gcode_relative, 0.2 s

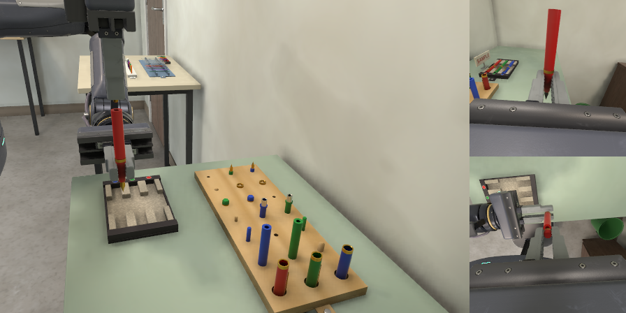R 371 -197 253, 0 0 -100, 0 -100 0, 12. L 371 -199 137, 0 -100 0, -100 0 0, 10. Base. Camera 347 -657 374, 35 83 -43, 93 -36 6

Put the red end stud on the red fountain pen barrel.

T1 G91 G1 X-1.2 Y0.6 Z-5.3 A0.0 B0.0 C0.0 S0.4
T2 G91 G1 X0.0 Y0.0 Z0.0 A0.0 B0.0 C0.0 S0.1
